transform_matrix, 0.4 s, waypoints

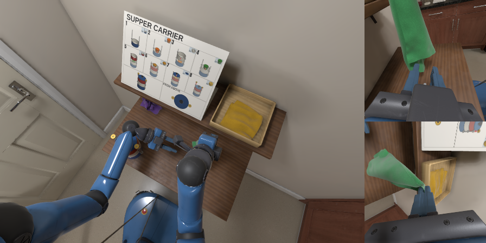R 525 -67 430, 72 -8 -69, 69 18 70, 2. L 485 70 213, 19 -90 -40, -94 -4 -34, 28. Base. Camera 293 -51 1037, 36 17 -92, 47 -88 2
right matrix: -0.072 0.687 0.723 0.525 0.980 0.184 -0.077 -0.067 -0.186 0.703 -0.687 0.430; gripper: 0.002
left matrix: -0.293 -0.938 0.186 0.485 -0.436 -0.042 -0.899 0.070 0.851 -0.344 -0.397 0.213; gripper: 0.028
base: 0.000 0.000 0.000

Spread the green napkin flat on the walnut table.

right matrix: -0.243 0.645 0.724 0.527 0.952 0.301 0.051 -0.075 -0.185 0.702 -0.688 0.430; gripper: 0.003
left matrix: -0.184 -0.971 0.155 0.482 -0.410 -0.068 -0.910 0.063 0.894 -0.231 -0.385 0.211
